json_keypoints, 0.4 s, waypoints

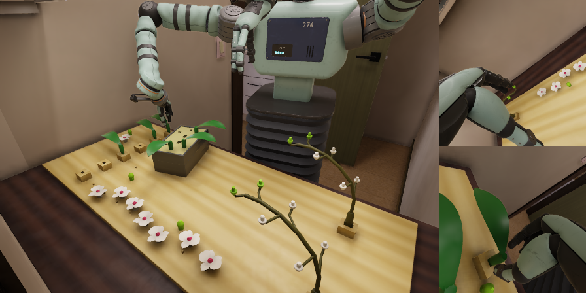R 224 -453 82, 2 4 -100, -98 -20 -2, 18, tips 13 18 104, 12 61 106, 5 36 62. L 466 -41 378, 0 0 -100, -100 0 0, 81, tips 13 10 103, 18 -89 104, 3 -89 105. Base. Camera 966 129 474, -79 -37 -49, -41 91 -3
{"right": {"points": [222.4, -458.6, 201.6, 243.1, -449.7, 82.2, 205.5, -457.2, 81.3], "thumb": [12.8, 17.9, 104.5], "index": [12.5, 61.4, 105.7], "middle": [5.1, 36.2, 62.0]}, "left": {"points": [466.0, -41.4, 497.6, 415.5, -41.2, 377.7, 516.1, -41.2, 377.5], "thumb": [12.7, 10.3, 103.3], "index": [17.8, -89.0, 104.3], "middle": [3.4, -89.5, 105.3]}, "base": [0.0, 0.0, 0.000]}

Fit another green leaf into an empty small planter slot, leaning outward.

{"right": {"points": [222.3, -458.0, 179.3, 243.3, -449.1, 59.9, 205.7, -456.6, 58.9], "thumb": [12.8, 17.4, 104.5], "index": [12.4, 61.1, 105.7], "middle": [4.8, 36.5, 62.3]}, "left": {"points": [466.2, -41.6, 497.4, 415.6, -41.3, 377.5, 516.2, -41.3, 377.3]}, "base": [0.2, 0.2, 0.000]}
